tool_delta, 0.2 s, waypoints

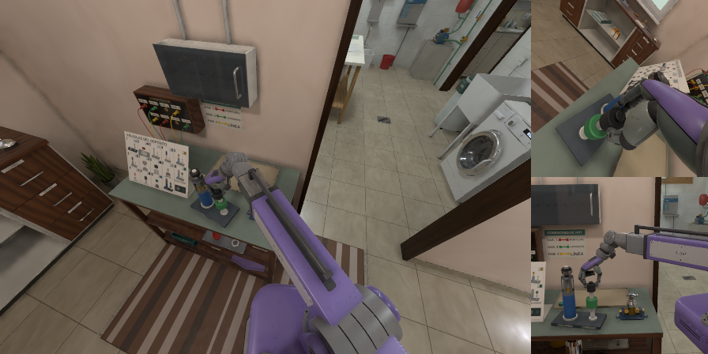R -219 665 486, 0 100 0, -98 0 18, 34, tips 14 21 121, 24 70 123, 6 70 122, -8 31 75, -17 31 67. Base. Head 4 49. Camera 864, 0 76 66, 100 0 0

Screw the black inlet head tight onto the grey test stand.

R500500499500500550485t502512498i499493499m500499500r500499496l501499496 B500500500
